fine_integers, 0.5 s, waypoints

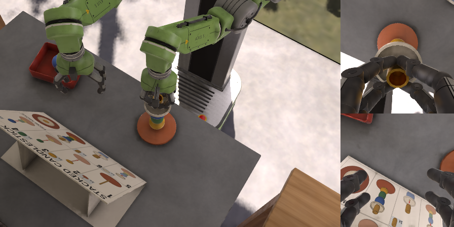R 607 -133 200, 0 1 -100, -51 86 0, 82, tips 18 -49 147, 18 49 147, -18 49 146, -18 -49 146. L 531 72 188, 0 0 -100, 38 -93 0, 0, tips 20 6 145, 18 -8 146, -18 -7 146, -18 9 146. Base. Camera 972 307 1073, -42 -18 -89, -49 87 5
60650,-13290,20014,-8318,30262,73,8157,1834,-4868,14669,1842,4889,14665,-1842,4888,14642,-1842,-4898,14644,53136,7249,18822,-30800,-6073,36,0,1961,574,14537,1842,-780,14577,-1842,-671,14558,-1842,902,14561,0,0,0

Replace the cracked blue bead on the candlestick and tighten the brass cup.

60608,-13279,20031,-8320,30267,49,8198,1834,-4932,14667,1842,4923,14664,-1842,4922,14641,-1842,-4864,14645,53106,7270,18798,-31091,-4317,49,2092,1819,1937,14746,1842,-1814,14647,-1842,-1945,14707,-1842,1802,14650,-13,-13,0
